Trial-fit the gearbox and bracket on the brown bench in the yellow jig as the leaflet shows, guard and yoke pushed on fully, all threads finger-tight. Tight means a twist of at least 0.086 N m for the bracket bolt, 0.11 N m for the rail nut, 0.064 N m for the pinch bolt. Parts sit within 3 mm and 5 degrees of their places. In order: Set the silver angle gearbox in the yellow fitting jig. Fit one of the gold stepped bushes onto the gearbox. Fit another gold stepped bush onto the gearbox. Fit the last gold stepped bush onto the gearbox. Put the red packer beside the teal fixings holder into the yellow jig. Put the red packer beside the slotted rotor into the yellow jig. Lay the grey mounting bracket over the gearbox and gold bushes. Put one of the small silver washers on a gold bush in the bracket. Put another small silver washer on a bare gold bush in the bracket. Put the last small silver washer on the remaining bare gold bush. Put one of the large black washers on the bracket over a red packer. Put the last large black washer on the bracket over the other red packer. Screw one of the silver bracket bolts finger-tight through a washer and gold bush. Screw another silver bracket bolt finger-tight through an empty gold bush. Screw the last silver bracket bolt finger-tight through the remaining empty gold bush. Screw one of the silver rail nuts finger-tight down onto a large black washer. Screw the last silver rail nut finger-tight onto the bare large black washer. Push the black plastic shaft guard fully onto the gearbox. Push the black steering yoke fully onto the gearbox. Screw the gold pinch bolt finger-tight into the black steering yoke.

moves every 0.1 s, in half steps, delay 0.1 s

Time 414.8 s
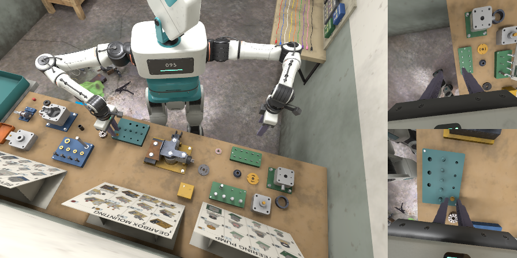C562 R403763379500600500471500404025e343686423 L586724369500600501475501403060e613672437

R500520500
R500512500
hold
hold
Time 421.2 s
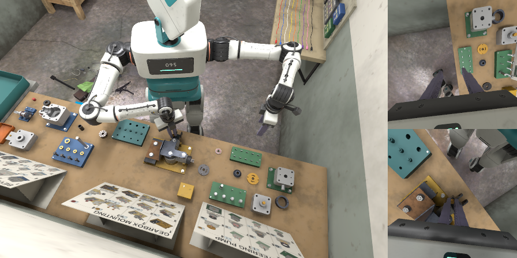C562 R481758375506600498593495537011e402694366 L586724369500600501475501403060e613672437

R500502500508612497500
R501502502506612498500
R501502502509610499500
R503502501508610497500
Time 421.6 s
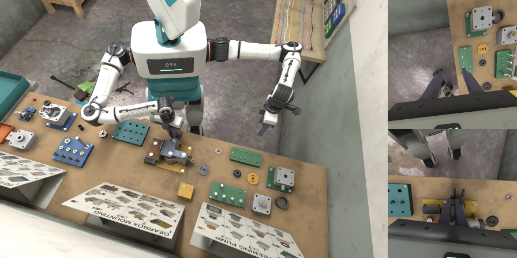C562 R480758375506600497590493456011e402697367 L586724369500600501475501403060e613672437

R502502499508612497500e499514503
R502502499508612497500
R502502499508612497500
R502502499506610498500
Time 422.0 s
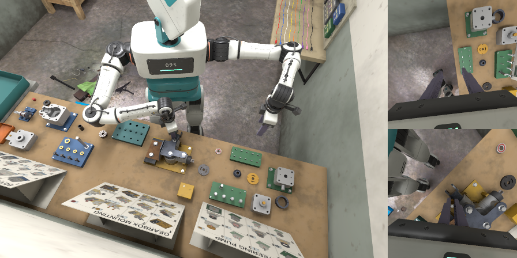C562 R480758375506600498527497404011e402701368 L586724370500600501475501403060e613672437

R502502499506610498500
R502502499508612497500
R502502499507612496500
R502502499505612497500e503516505
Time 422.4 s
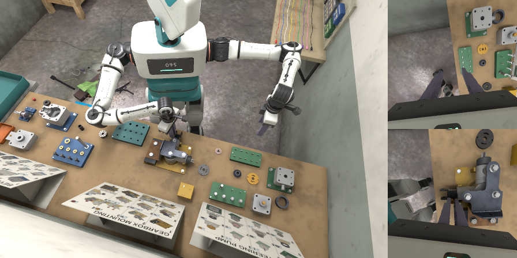C562 R480758375506600498447502415011e403705369 L586724370500600501475501403060e613672437

R502502499508612497500e502494499
R502502499508610497500e499492498
R502502499506610498500
R502502499506604498500e501508502
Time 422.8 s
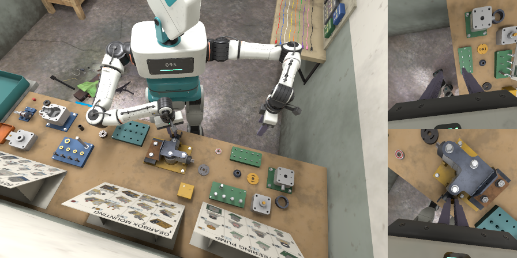C562 R481758375506600498402506482011e403706369 L586724369500600501475501403060e613671437

R502502499503566498500
hold
hold
R502502499500500500500
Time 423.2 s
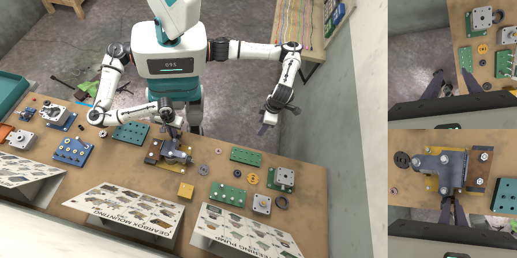C562 R481758375506600498405506532011e403707369 L586724370500600501475501403060e613672437

hold
R502502499500500500510
R502502499500498500507
hold
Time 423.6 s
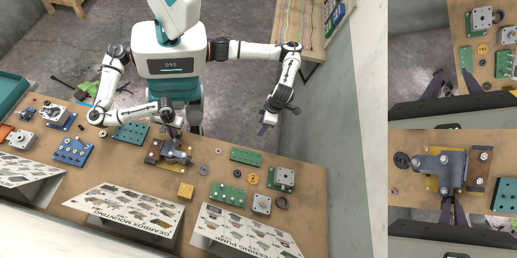C562 R481758375506600498406506533011e404707369 L586724369500600501475501403060e613672437

hold
R500500500499492498500
R497492499497454499500
R497488499494412502500
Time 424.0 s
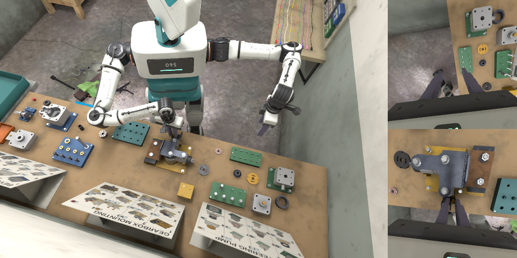C562 R481759375506600498405507530018e403707369 L586724369500600501475501403060e613672437

R499490498492392503500
R500496500492390503500e497472492
R500500500494390502500
R500500500494388502500
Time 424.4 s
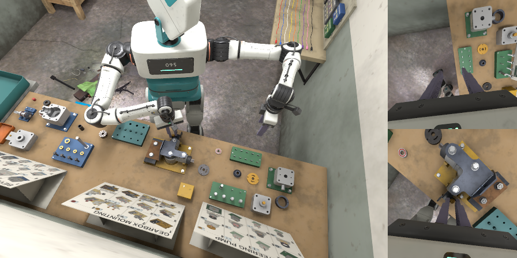C562 R480757375506600498409505458018e403702368 L586724369500600501475501403060e613672437

R500500500492388503500
R500500500492390503500
R500500500492390503500
R499500498492388503500
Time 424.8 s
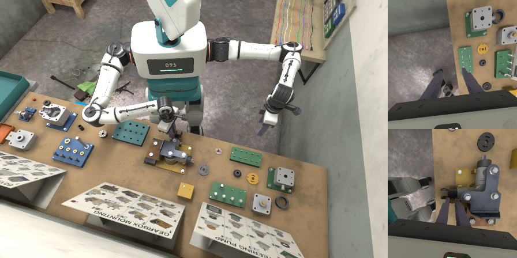C562 R481757375506600498470500404018e402699367 L586724369500600501475501403060e613672437

R500500500494388502500
R500500500494390502500
R500500500492390503500e498480497
R500500500492388503500
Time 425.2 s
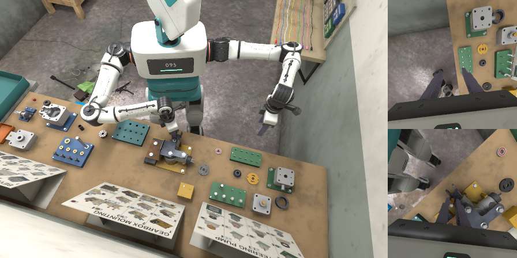C562 R480757375507600498551495414018e402696367 L586724369500600501475501403060e613672437

R500498500492388503500
R500500500494390502500
R500500500494390502500
R500500500494390502500
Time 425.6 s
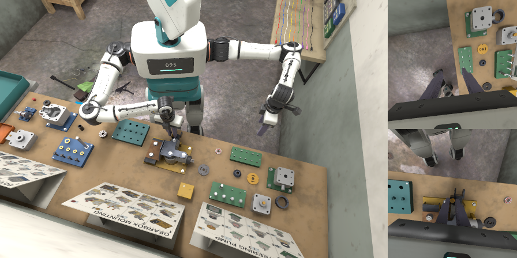C562 R480757375506600498598494481018e402693366 L586724369500600501475501403060e613672437

R502506499492388503500
R502510499494396502500
R500508500496436500500
R500504500497478499500
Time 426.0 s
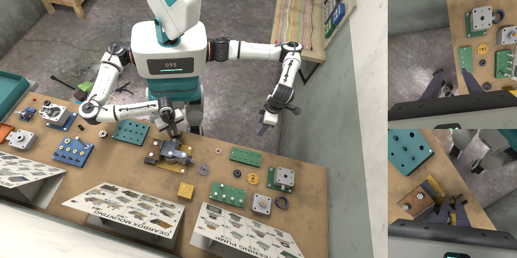C562 R481758375506600498581496558018e402691366 L586724369500600501475501403060e613672437

R500500500500496500500
hold
hold
R500500500500500500482
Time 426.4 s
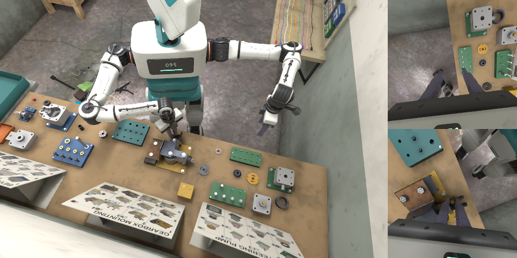C562 R481758375506600498575497567018e402691366 L586724369500600501475501403060e613672437

Re502490499
hold
hold
hold
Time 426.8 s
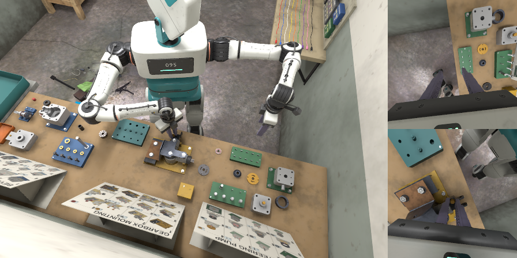C562 R481758375506600498575497567013e402690366 L586724369500600501475501403060e613672437

hold
R500500500500508500500
R500500500502548499500
R500500500506588498500
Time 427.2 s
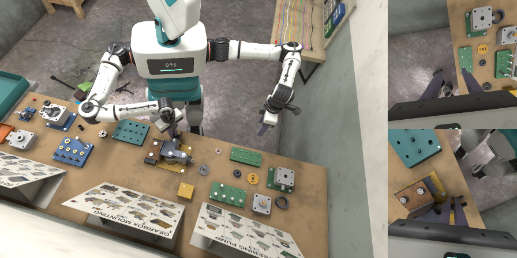C562 R481758375506600498579496561011e402690366 L586724369500600501475501403060e613672437

R499500498508606497500
R500500500506610498500
R500500500506612498500
R502500499506612498500
